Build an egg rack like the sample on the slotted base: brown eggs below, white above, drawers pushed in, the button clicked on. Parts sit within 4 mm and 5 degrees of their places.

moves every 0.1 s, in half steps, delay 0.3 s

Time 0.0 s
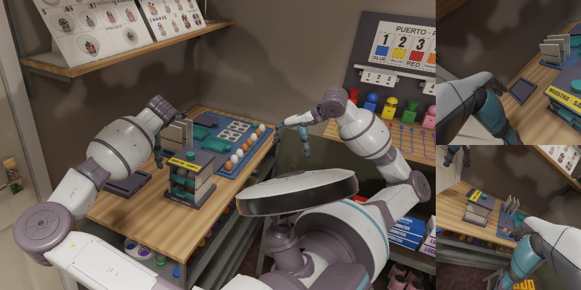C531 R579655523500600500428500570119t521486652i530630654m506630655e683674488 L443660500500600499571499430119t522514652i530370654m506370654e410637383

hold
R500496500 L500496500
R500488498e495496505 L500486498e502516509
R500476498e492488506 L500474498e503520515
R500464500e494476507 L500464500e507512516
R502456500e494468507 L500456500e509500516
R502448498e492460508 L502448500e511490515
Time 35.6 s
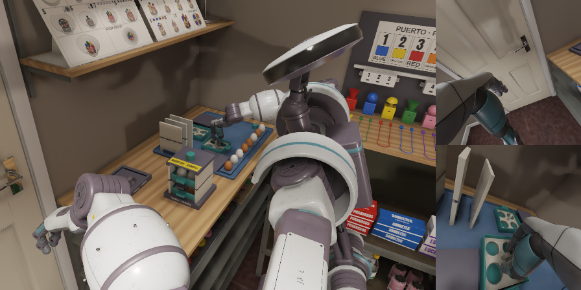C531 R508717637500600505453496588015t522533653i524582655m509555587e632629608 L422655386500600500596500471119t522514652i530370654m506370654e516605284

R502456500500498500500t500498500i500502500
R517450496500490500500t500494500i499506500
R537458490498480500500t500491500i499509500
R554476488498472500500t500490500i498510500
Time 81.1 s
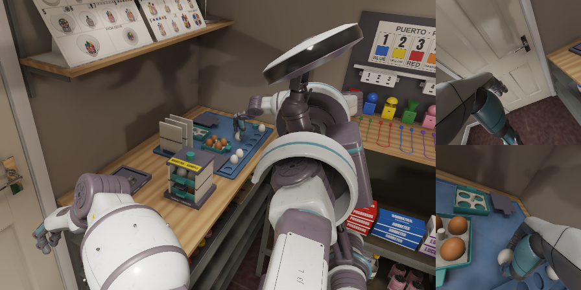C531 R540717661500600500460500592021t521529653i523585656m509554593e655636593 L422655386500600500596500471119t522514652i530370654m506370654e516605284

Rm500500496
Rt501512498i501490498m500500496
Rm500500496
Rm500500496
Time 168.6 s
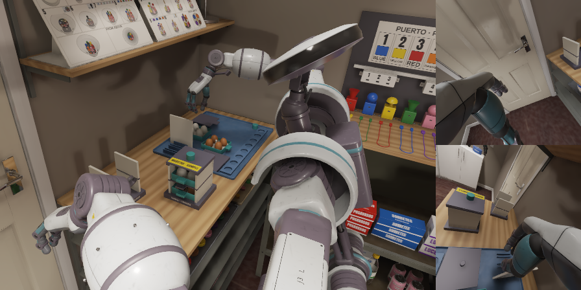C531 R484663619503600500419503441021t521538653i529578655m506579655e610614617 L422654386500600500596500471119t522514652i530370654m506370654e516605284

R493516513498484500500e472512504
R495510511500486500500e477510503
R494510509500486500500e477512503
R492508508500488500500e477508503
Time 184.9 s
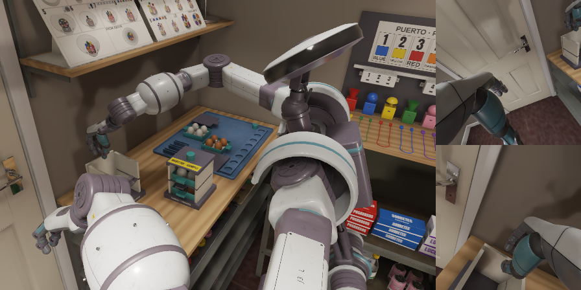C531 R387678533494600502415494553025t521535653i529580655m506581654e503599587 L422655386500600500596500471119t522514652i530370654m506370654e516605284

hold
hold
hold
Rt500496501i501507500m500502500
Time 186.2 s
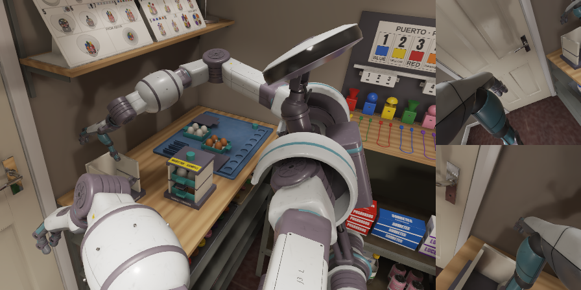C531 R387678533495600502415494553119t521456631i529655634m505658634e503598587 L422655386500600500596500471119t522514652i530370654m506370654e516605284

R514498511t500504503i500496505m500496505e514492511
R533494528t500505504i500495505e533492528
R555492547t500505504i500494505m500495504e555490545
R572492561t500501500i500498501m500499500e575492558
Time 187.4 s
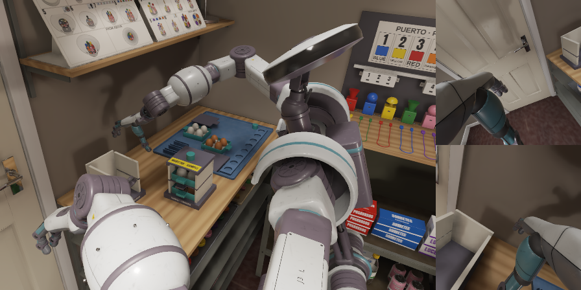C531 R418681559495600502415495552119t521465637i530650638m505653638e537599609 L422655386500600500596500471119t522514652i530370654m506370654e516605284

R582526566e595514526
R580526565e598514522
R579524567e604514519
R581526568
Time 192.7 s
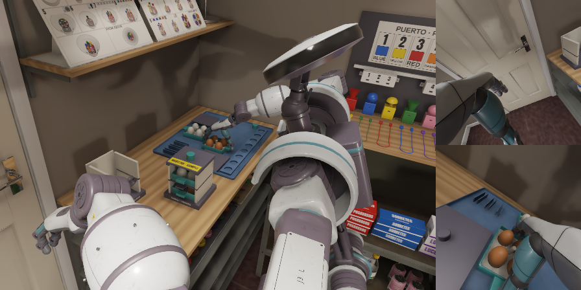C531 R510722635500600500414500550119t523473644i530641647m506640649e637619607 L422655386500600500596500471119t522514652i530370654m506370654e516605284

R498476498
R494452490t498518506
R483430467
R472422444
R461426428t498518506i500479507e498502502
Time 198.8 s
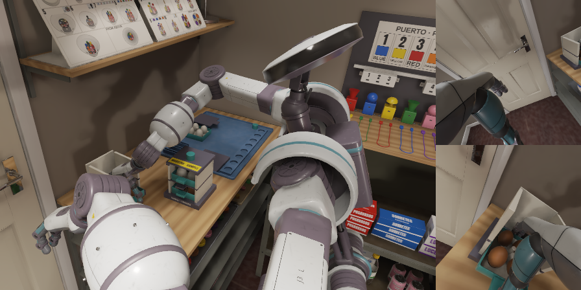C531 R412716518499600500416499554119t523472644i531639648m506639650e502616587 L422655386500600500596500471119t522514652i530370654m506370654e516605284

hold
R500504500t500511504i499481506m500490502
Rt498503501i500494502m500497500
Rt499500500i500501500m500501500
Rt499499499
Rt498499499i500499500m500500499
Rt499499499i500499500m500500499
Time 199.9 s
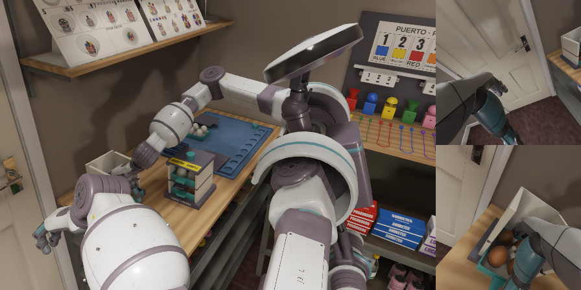C531 R412717518499600500416500555119t523469643i531643647m506641649e502617586 L422655386500600500596500471119t522514652i530370654m506370654e516605284

R500496500t499501501i499500500m500502499
R500474498t500504502
R505452495e505470507
R525442481e506466508
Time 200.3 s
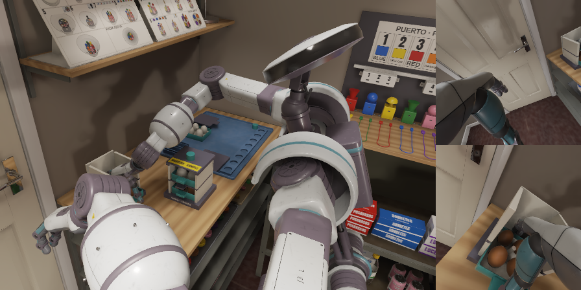C531 R412717518499600500416499554119t522464639i530650640m506649642e502617587 L422655386500600500596500471119t522514652i530370654m506370654e516605284

R552452460500498498500t500502501e505472505
R572470445e500484500
R584492437e493498494
R587502434i500499500e486504489
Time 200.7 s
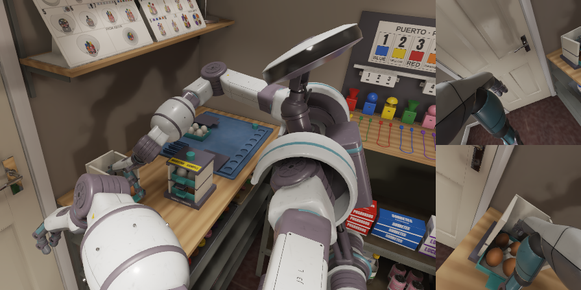C531 R419705513499600500416499554119t522468641i530648641m506649643e503611588 L422654386500600500596500471119t522514652i530370654m506370654e516605284

R587502434e482510481
R587502434e478512479
R584506435501498496500e475516474
R574528445e474528471
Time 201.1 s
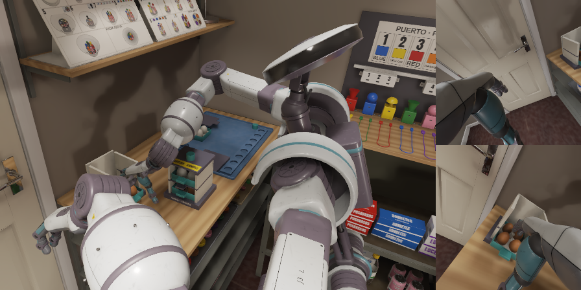C531 R434705501499600500416499554119t522468641i530648641m506649643e501612586 L422655386500600500596500471119t522514652i530370654m506370654e516605284

R555546457e476538472
R530558476e484540480
R505550495e492532488
R490532506
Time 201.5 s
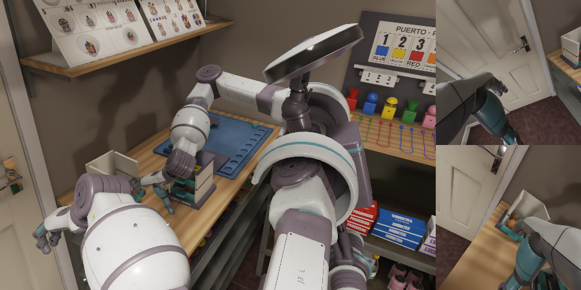C531 R450710490500600500415500553119t522468641i530647641m506649643e496617581 L422655386500600500596500471119t522514652i530370654m506370654e516605284

R485516511
R481502512
R481502512
R478500514
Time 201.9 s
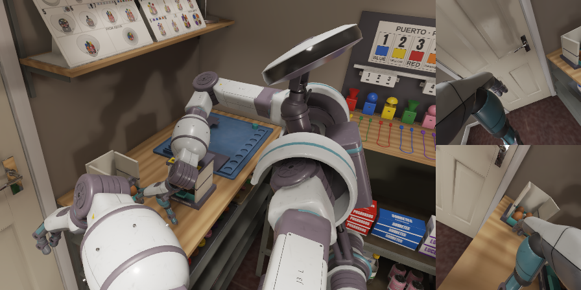C531 R449717490500600500415500553119t522468641i530647641m506649643e496621580 L422655386500600500596500471119t522514652i530370654m506370654e516605284

R476500515m500500499e503490505
R478500516
R480500514
R483500511
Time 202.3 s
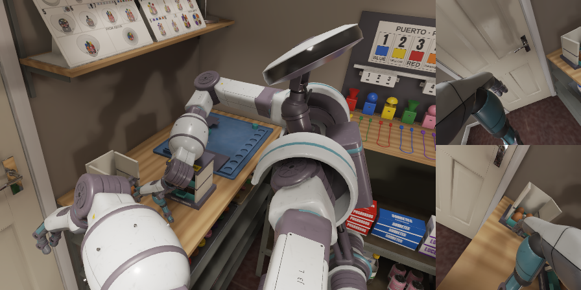C531 R444717493500600500415500553119t522468641i530647641m506648643e497620581 L422655386500600500596500471119t522514652i530370654m506370654e516605284

R486500507m500502500
hold
hold
hold
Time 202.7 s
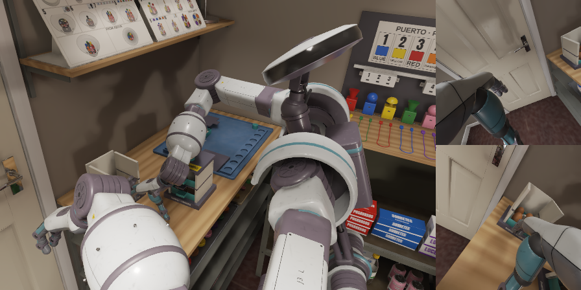C531 R441717495501600500415500553119t522468641i530647641m506648643e497620582 L422655386500600500596500471119t522514652i530370654m506370654e516605284

R516488491t499499500i500498502m500497503
R532472487500498500500t500503502i500497503m500495504e500484500
R528442502502494500500t500507504i500496503m500494504e514458518
R517416526502490500500i500495504m500495503e535436537
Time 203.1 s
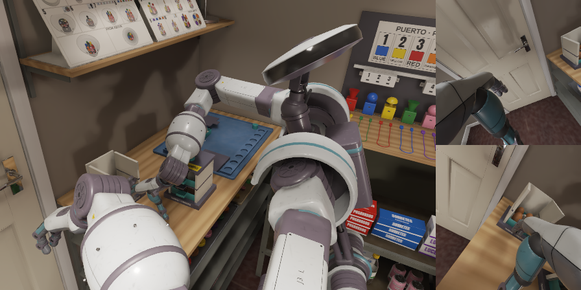C531 R442717495500600500415500553119t522468641i530647642m506648643e497620582 L422655386500600500596500471119t522514652i530370654m506370654e516605284

R510402539502488500500t500501501e549432546
R509402541502488500500t499500500e553432545
R509402543502488500500t500501501e561432547
R508406547500486498500t500501499i500497501m500499500e572436551
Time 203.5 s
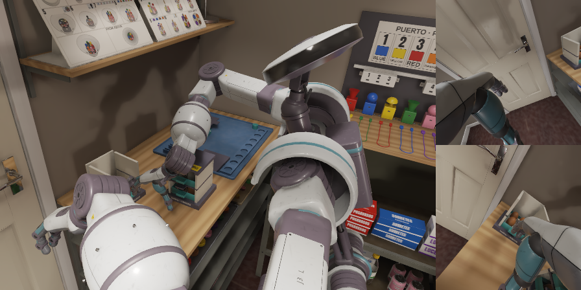C531 R446701498499600502412499548119t522474645i530642646m506642648e503609588 L422655386500600500596500471119t522514652i530370654m506370654e516605284

R510412558502482498500t500499499i501500500m499500500e586446554
R514420567502480500500t500501500m500501500e603456560
R515426577502478502500i500501500m500501500e618462559
R518438584502476500500t501501501
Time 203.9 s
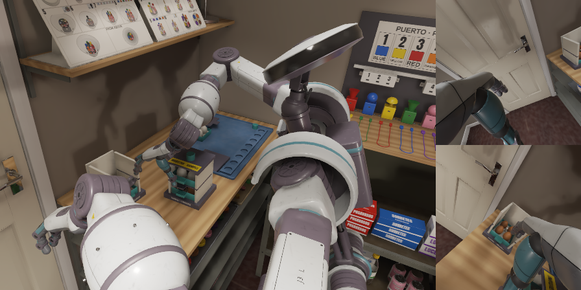C531 R448682508499600503408498538119t522475644i530640647m506641648e518596599 L422655385500600500596500471119t522514652i530370654m506370654e516605284

R519452590504472501500t500500501
R520466595504470501500
R520482601504470501500
R522496603503470503500e636528533
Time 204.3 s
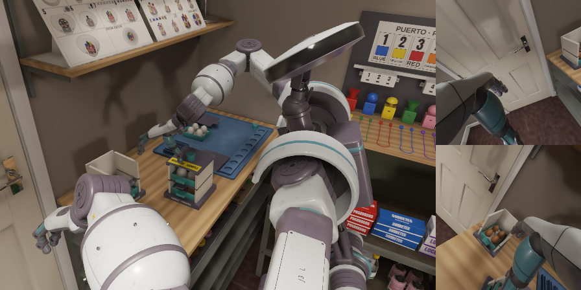C531 R451668525497600505402496521119t522475645i530641647m506642648e544591611 L422655386500600500596500471119t522514652i530370654m506370654e516604284

R521512605503470503500e628532525
R522520603502470502500e616538514
R521532599502470500500e603538509
R519540597504472501500
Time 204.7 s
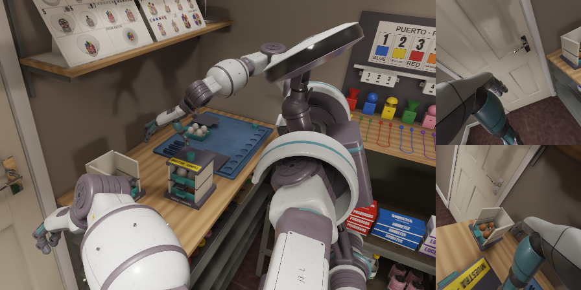C531 R456667547494600507400495498119t521475646i530641647m506642648e572597618 L422655386500600500596500471119t522514652i530370654m506370654e516604284

R520550595504472501500
R520554593503474503500
R519554590503474503500
R519556588504474501500
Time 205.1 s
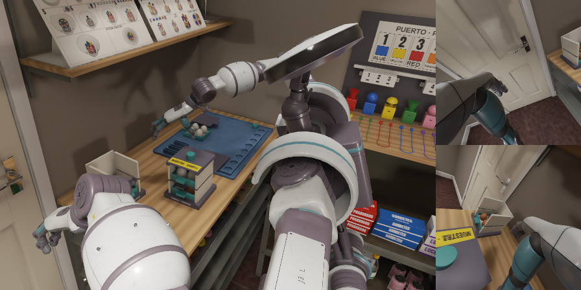C531 R460675567492599508403494477119t521475646i530641647m506642648e591604619 L422655386500600500596500471119t522514652i530370654m506370654e516605284

R517558588504474501500
R517558588504474501500
R517554580504476501500
R514544567504480501500
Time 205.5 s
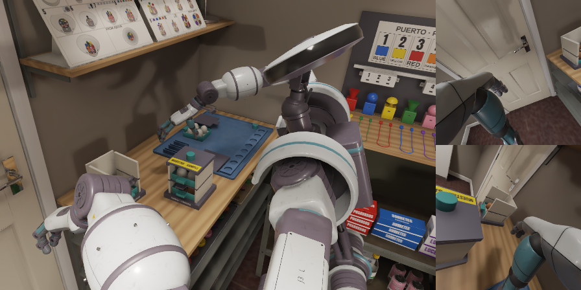C531 R464686585489599508409494459119t521475646i530641647m506642648e600609618 L422654386500600500596500471119t522514652i530370654m506370654e516605284

R511534550504486501500
R507522534502490500500
R502510517
hold
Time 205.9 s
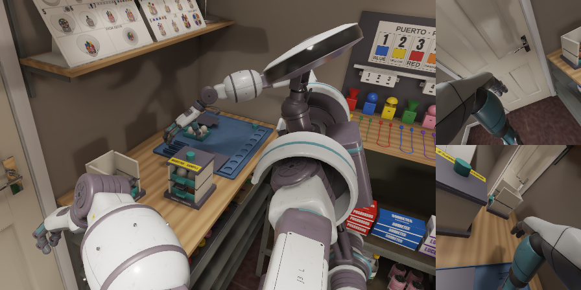C531 R466696599487599508416494446119t521475646i530641647m506642648e601611618 L422655386500600500596500471119t522514652i530370654m506370654e516605284

hold
hold
B500497500
B500493500
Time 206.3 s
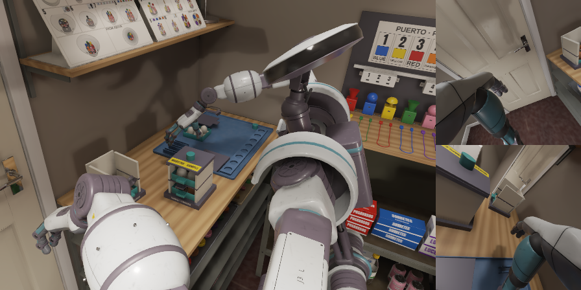C531 R467697602487599508418494444119t521475646i530641647m506642648e601611618 L422655386500600500596500471119t522514652i530370654m506370654e516605284

B500488500
B500483500
B501478500
B501473500
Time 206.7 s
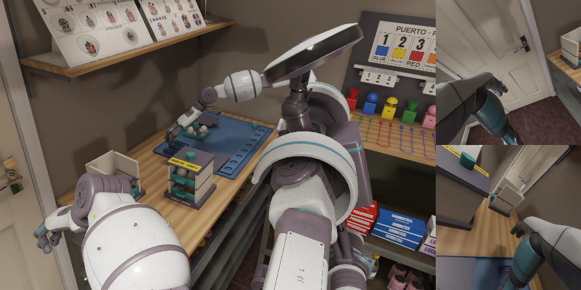C531 R467697603487599509417494444119t521475646i530641647m506642648e602611621 L422655388500600500596500471119t522514652i530370654m506370654e517605287

B501470500
B501467500
B501465500
B501462500
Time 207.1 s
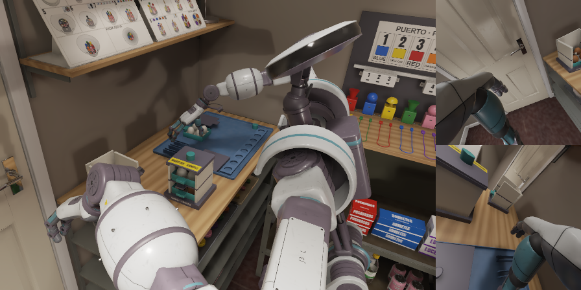C531 R470697614487599509417494444119t521475646i530641647m506642648e604611631 L425655398500600500596500471119t522514652i530370654m506370654e519605297

B501461500
B501461500
B500462500
B500463500
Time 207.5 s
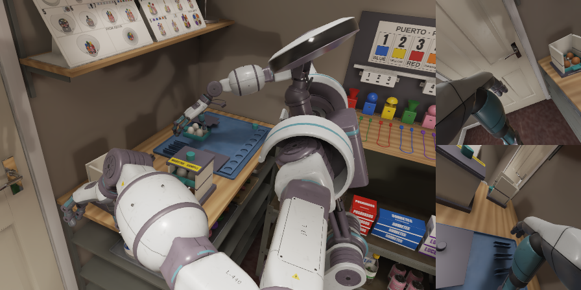C531 R474697629487599509418494444119t521475646i530641647m506642648e609611646 L430655413500600500596500471119t522514652i530370654m506370654e524605312

B501465500
B501467500
B501470500
B501474500
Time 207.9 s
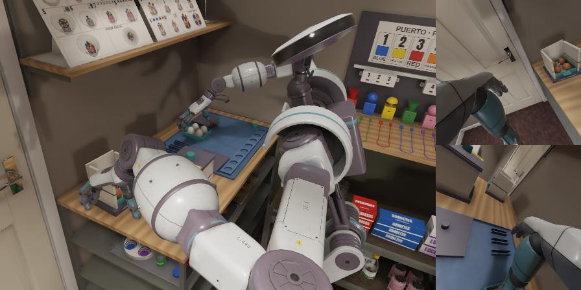C531 R479697644487599508418494444119t521475646i530641647m506642648e613611661 L434654428500600500596500471119t522514652i530370654m506370654e528605327

B501478500
B500483500
B500488500
B500493500
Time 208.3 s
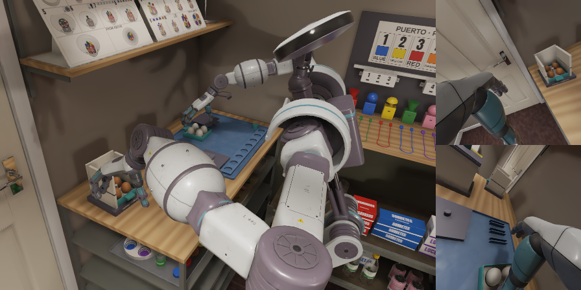C531 R482697655487599508418494444119t521475646i530641647m506642648e616611672 L437654439500600500596500471119t522514652i530370654m506370654e531605338

hold
hold
hold
hold
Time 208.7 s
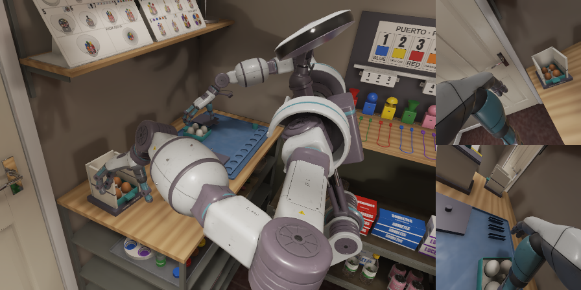C531 R483697658487599508418494444119t521475646i530641647m506642648e617611675 L438654443500600500596500471119t522514652i530370654m506370654e532605341

hold
hold
R503504523500494500500
R508508547502486500500
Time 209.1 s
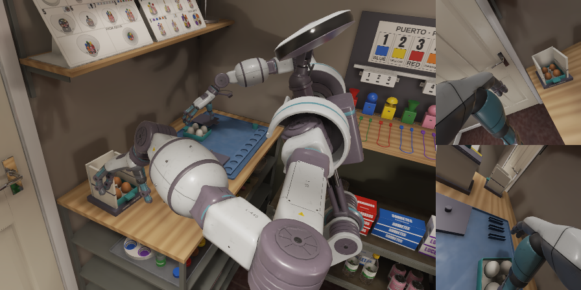C531 R483697658487599509418494444119t521475646i530641647m506642648e617611675 L438655442500600500596500471119t522514652i530370654m506370654e532605341

R512514574504478501500
R514516591504472501500
R516518600504470501500
R516518600504470501500
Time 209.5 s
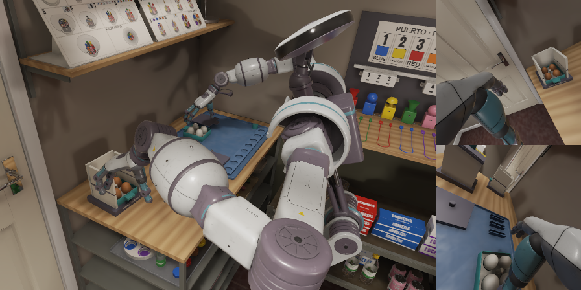C531 R484699667485599509423494436119t521475646i530641647m506642648e616612675 L438655442500600500596500471119t522514652i530370654m506370654e532605341

R516518600506472501500e462498504
R513516597506472501500
R513514587506474499500
R512512574504478499500
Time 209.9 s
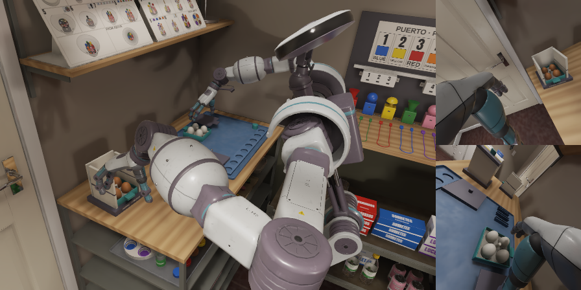C531 R488702687482598507439494421119t521475646i530641647m506642648e610612676 L438655442500600500596500471119t522514652i530370654m506370654e532605341

R508510555504484499500
R506506536504490499500
R502504517
hold
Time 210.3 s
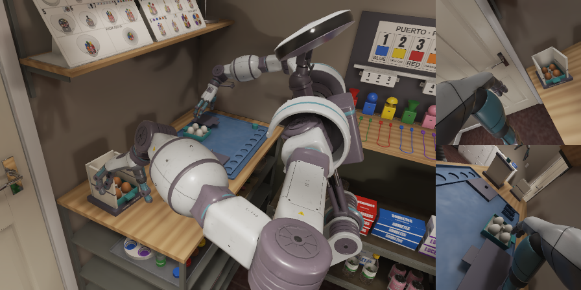C531 R490705703479598506453496412119t521475646i530641647m506642648e601614676 L438655442500600500596500471119t522514652i530370654m506370654e532605341

hold
hold
R506520501500500498500
R512540501e492504500
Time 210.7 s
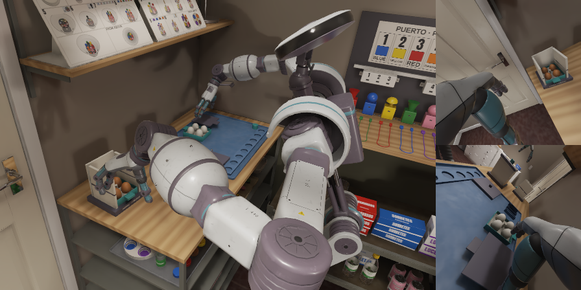C531 R490705705479598507454497411119t521475646i530641647m506642648e600614676 L438655442500600500596500471119t522514652i530370654m506370654e532605341

R512552501
R506546499
R504546499500498500500
R500542500
